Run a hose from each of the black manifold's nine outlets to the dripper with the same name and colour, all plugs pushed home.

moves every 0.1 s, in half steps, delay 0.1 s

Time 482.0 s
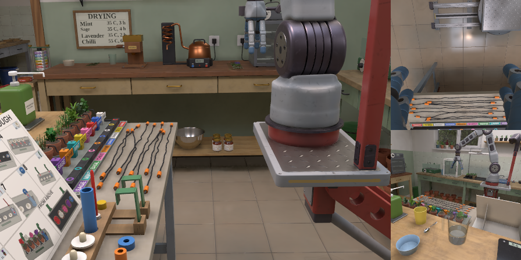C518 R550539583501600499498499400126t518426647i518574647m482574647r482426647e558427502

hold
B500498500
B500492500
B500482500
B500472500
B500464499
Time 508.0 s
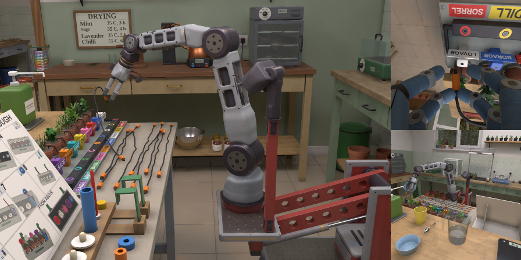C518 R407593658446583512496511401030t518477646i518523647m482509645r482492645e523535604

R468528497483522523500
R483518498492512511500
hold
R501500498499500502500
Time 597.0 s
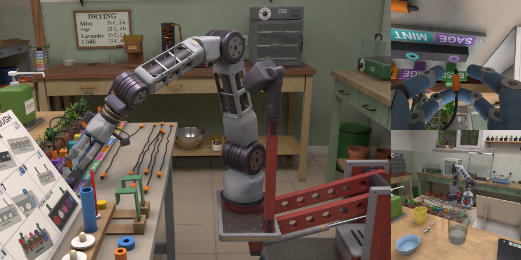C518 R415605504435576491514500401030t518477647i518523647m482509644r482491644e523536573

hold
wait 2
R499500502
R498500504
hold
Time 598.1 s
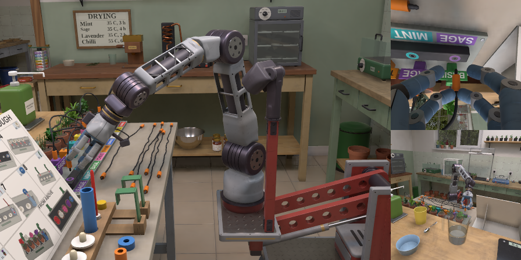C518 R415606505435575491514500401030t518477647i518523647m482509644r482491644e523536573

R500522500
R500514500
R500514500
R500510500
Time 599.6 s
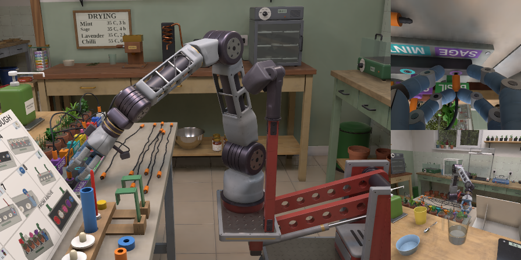C518 R414614505432573490514500401030t518477647i518523647m482509644r482492643e522536572

R500534500
R497530501
hold
hold
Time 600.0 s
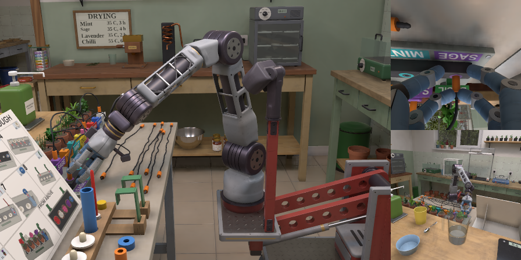C518 R414615505432572490514499401030t518477647i518523647m482509643r482491643e522536571

R498510499
R500496500
R498494499
R497496501
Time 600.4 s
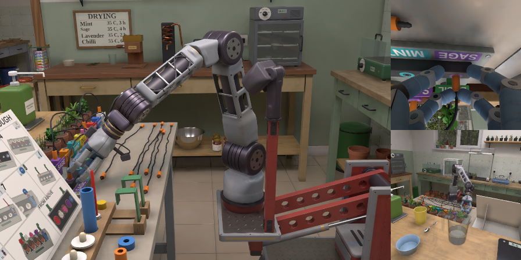C518 R415615505433573490514500401030t518477647i518523647m482509644r482491643e522536571

hold
hold
Rt500502500i500497500m500514503r500485504
Rm500516503r500483504
R500498500i500498500m500518503r500480504
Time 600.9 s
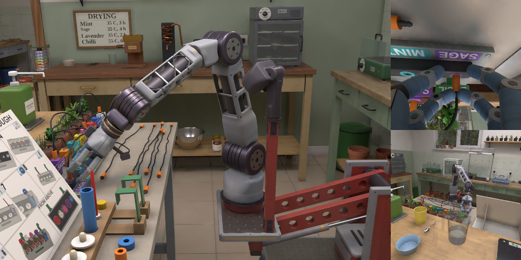C518 R414615505433574491514500401029t518477647i518523647m482510644r482491643e522536571

Rm500507501r500493501
R510490503m500499500r500501500
R523476508
R542458523501500498500r500504500
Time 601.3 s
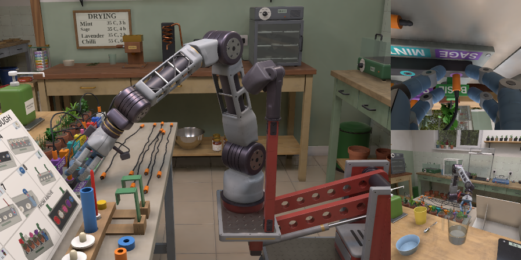C518 R415614505433574491514500401026t518479647i518521647m482524647r482476647e522536572

R558446544505498496500m500498500
R564438570512492490500
R564444593517486484500
R558454608526480477500
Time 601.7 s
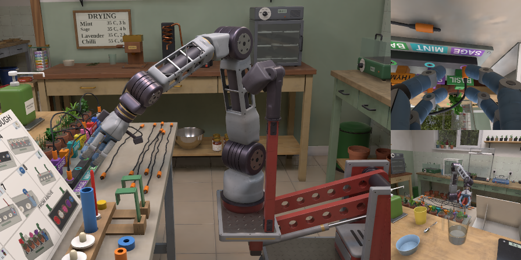C518 R427603516437577492518504402026t518479647i518521647m482521647r482480647e536533585

R553462618530476473500
R546470622534474470500
R542476626534474470500
R537482626535472469500
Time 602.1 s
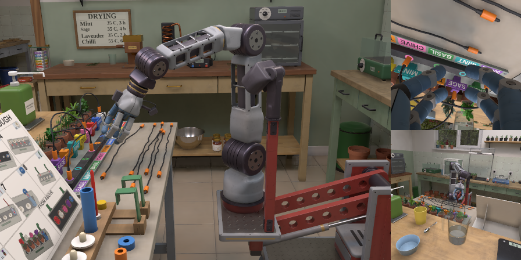C518 R436596536450586498533517407026t518479647i518521647m482520647r482480647e544532592

R532486628535472469500
R527490628535474469500
R526494629534474470500
R525498629534474470500
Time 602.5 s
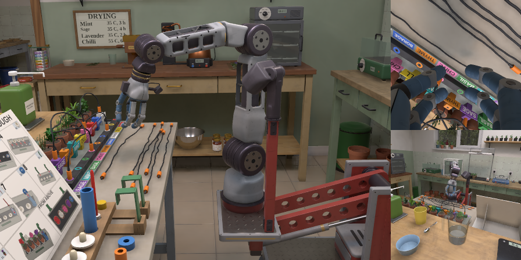C518 R445593565470595512557528423026t518479647i518521647m482520647r482480647e551532595

R523502628537474470500
R518506627537474470500
R518510627537474470500
R517514627537474470500
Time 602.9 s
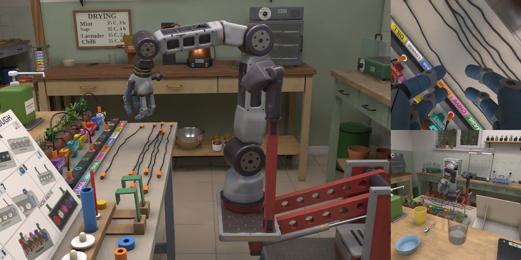C518 R449593587484595527574530440026t518479647i518521647m482520647r482480647e551532594

R515516626537474470500
R513520625536474471500
R513524625536474471500
R512530622537472470500
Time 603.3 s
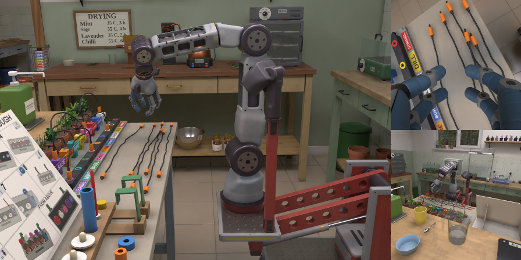C518 R453596612495589546589525461026t518479647i518521647m482520647r482480647e550532592

R510538621535472469500
R508546613534474470500
R507554606532476474500
R504558582527478478500
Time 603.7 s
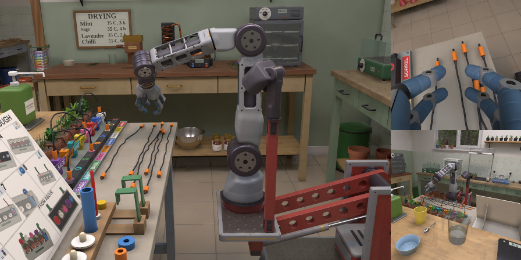C518 R456603637502576565598512483026t518479647i518521647m482520647r482480647e546532592

R501558553521482482500
R499544527516488488500
R499524511
hold
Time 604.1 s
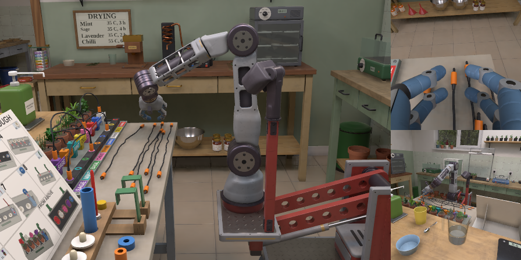C518 R456613649503566575600500496026t518479647i518521647m482520647r482480647e540532592

hold
hold
R499504506500502500500t500503500i500496500m500496500r500505500
R496508512t500505500i500495500m500495500r500506500
R495512513500502500500t500505500i500495500m500495500
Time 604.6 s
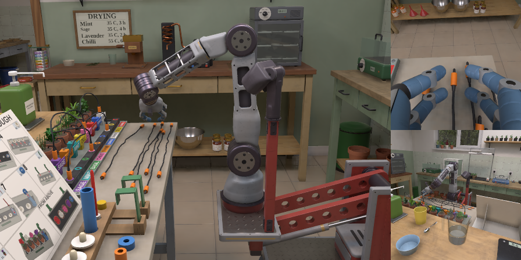C518 R456614649502565576600500497025t518480647i518520647m482520647r482480647e539532592

R495510513500502500500t500504499i500494498m500494498r500507498
R496510512500504500500t500513495i500480492m500480492r500520491
R497510510t500502499i500496499m500496499r500504498
R498510508t500508497i500489496m500489496r500511495
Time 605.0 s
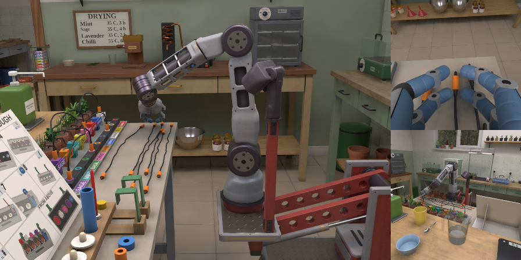C518 R455616652504565576600500494001t518490644i518507643m482507643r482494643e536532593

R499512506t500494503i500509504m500508503r500491503
R499516506r500492503
R500522504
R500520504
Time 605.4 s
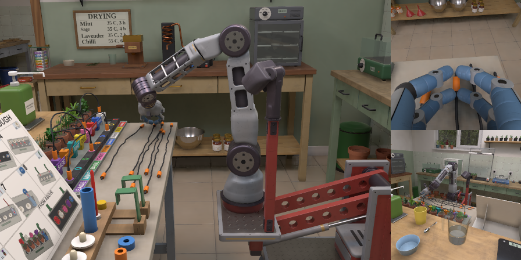C518 R455619653504565576600500494007t518487646i518510645m482511645r482490645e534532593

R499516502
hold
R500504500
hold
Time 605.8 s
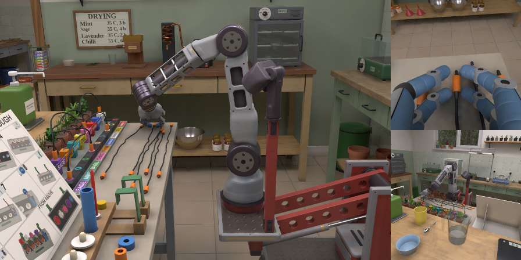C518 R455621654504565576600500494013t518485647i518514646m482514646r482486646e533533593

hold
Rt500492500i500509500m500481491r500519491
Rm500480491
hold
Rm500486493
hold
